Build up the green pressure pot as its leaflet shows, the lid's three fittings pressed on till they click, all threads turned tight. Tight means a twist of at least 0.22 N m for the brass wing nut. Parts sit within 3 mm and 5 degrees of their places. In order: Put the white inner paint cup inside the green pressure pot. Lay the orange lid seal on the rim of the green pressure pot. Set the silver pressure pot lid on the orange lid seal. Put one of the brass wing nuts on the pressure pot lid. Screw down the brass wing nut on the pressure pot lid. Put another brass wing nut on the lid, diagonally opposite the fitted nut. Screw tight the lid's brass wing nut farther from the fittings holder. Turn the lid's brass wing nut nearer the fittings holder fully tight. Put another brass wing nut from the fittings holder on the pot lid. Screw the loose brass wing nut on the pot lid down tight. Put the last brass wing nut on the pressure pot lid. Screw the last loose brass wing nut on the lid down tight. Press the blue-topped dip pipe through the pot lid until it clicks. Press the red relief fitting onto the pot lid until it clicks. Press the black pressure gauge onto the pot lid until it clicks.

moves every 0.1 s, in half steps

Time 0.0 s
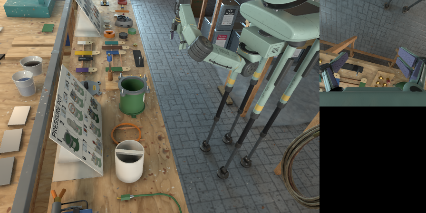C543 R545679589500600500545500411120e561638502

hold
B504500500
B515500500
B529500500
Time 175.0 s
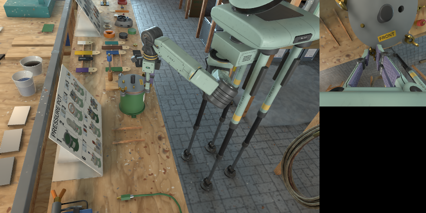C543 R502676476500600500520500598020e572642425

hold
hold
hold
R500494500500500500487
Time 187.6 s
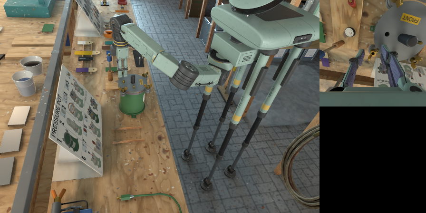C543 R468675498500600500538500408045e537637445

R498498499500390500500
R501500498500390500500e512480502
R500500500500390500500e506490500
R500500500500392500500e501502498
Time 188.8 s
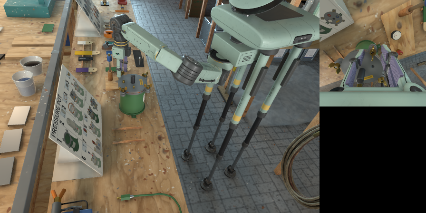C543 R468675498500600500525500597045e539633446

R500500500498392499500e498502499
R502500501500390500500
R502500501500390500500e500500500
R502498501500392500500e500502500
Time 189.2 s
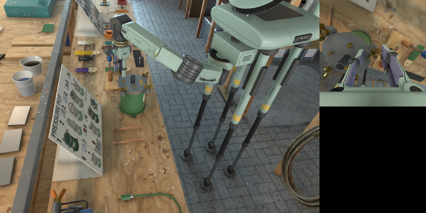C543 R468674498500600500437500578045e539632446

R499500502500392500500e496506500
R500500500498392499500e499498502
R500500500500392500500e498504499
R500500500500394500467e500498500
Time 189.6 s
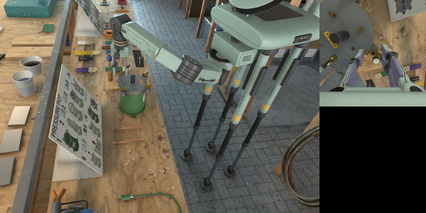C543 R468674498500600500400500506045e539633446

R500500500500402500500
R499500502500412500500
R500500500500434500500
R502500501500462500500
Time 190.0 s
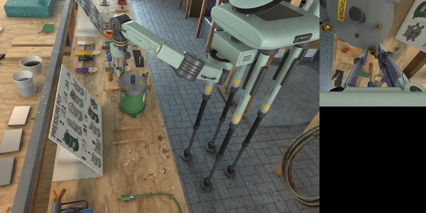C543 R467674498500600500417500445025e541628448

R504500501500500500500
R504498501501536498500
R503498499501572498500e486530492
R503500499500600500500
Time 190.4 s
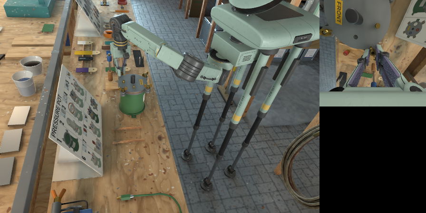C543 R468675498500600500410500456015e540631447

R503500499500612500496
R503500499500610500500
R503500499500610500500
R501500498500610500500
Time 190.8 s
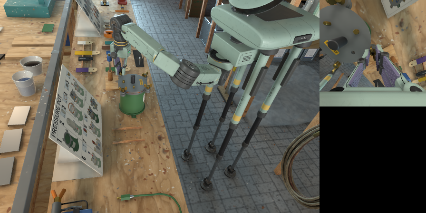C543 R468675498500600500410500544015e537637445

R501500498500614500500
R501500498500610500500e490518498
R500500500500610500500e496506500
R500500500500610500500
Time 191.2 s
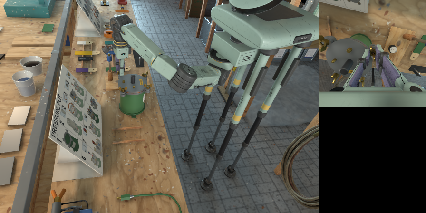C543 R468675498499600500474500597015e535641445

R500500500500608500500e499498502
R500500500500610500500
R500500500500610500500e499496502
R500500500500608500500e502492501
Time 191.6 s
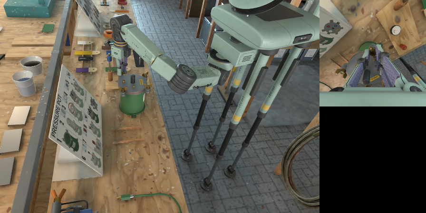C543 R467675498500600500554500584015e535642445

R500500500500608500500
R500500500500608500500e500500500
R499500502500612500500
R501500503500610500500e495506502
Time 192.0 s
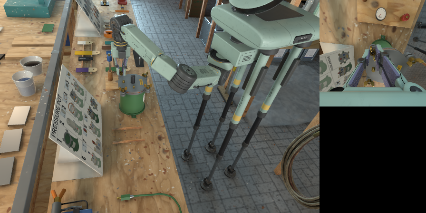C543 R467675498499600500599501517015e535642445

R501500503501608498500e501494503
R501500503501608498500
R502500501500610500500e502494501
R502500501500610500500
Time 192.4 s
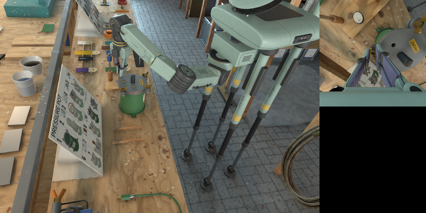C543 R467675498500600500579500439015e535642445

R502500501500612500500e498504499
R502500501501608498500e501494503
R502500501501610498500
R502500501500608500500
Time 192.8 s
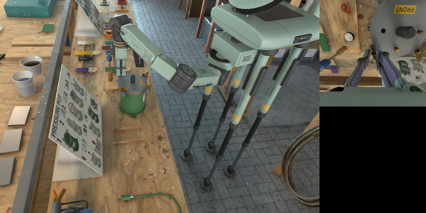C543 R467675498500600500508500400015e534643445

R504500501500612500500e496508499
R502500501500602500500e504490500
R502500501500564500500
R502500501500522500500
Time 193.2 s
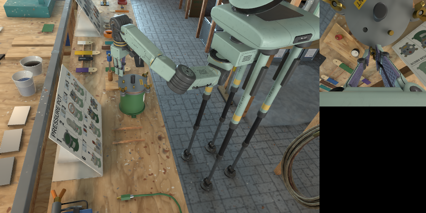C543 R467675498500600500443500418015e534643445

hold
hold
R502500501500496500529
R502500501500492500500
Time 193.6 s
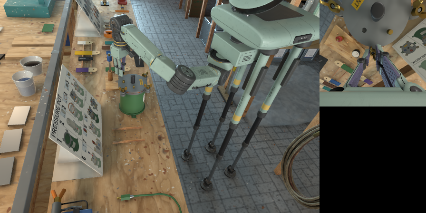C543 R468675498500600500442500419017e534643445

R503500499500480500500
R500500500500464500500
R498500499500434500500
R498498499500406500500
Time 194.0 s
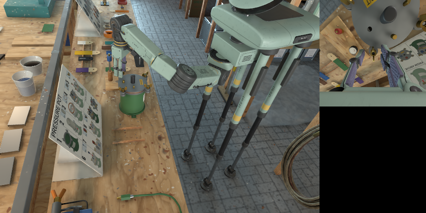C543 R468675498500600500468500405044e535641445

R500498500500394500500
R499500502500390500500
R500500500500392500500e517464506
R498500499500392500500
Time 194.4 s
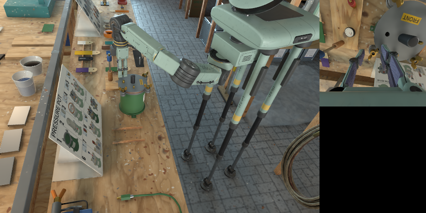C543 R468675499500600500538500408044e538634446

R500500500500390500500e504492501
R500500500502392501500
R498500499502390501500e501504498
R501498498500390500500
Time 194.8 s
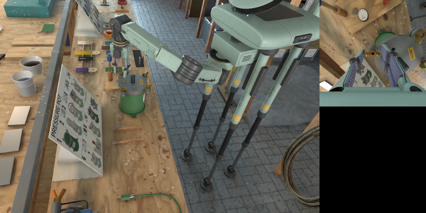C543 R467675498500600500597500476044e539633446

R500500500500392500500e498504499
R501500498500392500500e499502497
R500502500500392500500e496506499
R501500498498388499500e500500500
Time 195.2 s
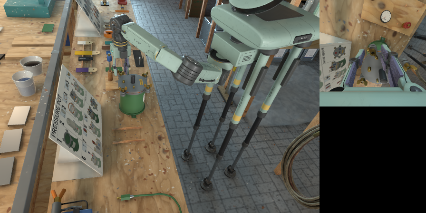C543 R468675498500600500584500555044e539633446

R500500500500390500500e498504499
R500500500500392500500e502498501
R500500500500392500500e500500500
R500500500500392500500e500498500
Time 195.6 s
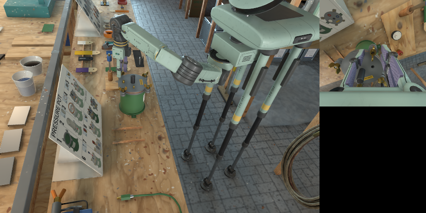C543 R468675498500600500525500597044e539633446

R502500501500394500500e500500500
R503500499500390500500e500500500
R500500500500392500500e498502499
R500500500500388500500e497500501
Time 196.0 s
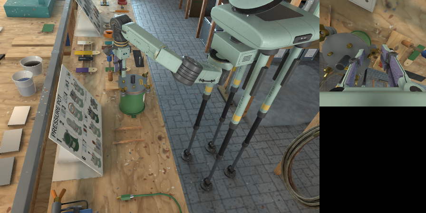C543 R468675498500600500438500578044e539633446

R502500501500390500500e497502501
R502500501500392500500e499500502
R500500500500392500500e501494503
R500500500500394500467e497500501
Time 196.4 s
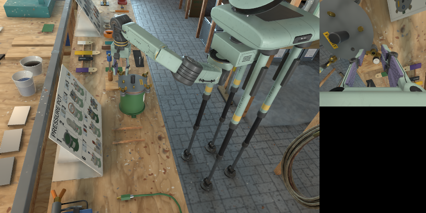C543 R468675498500600500401500517044e539633446

R499500502500400500500
R499500502500412500500
R500498500500436500500
R503498499501462498500
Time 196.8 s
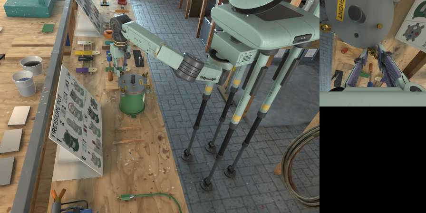C543 R467675498499600500414499449026e541629447

R504498500501500498500
R504498500500536500500e491516495
R504498500498572499500
R505498498499598497500
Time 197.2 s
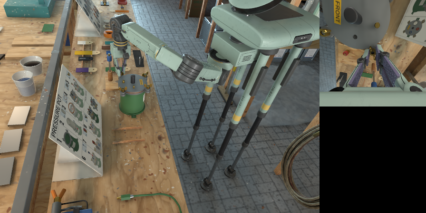C543 R467675498500600500406500465016e539632446

R503498497501608498500
R503500497500614500500
R503500497500612500500
R501498496500614500500e485536494
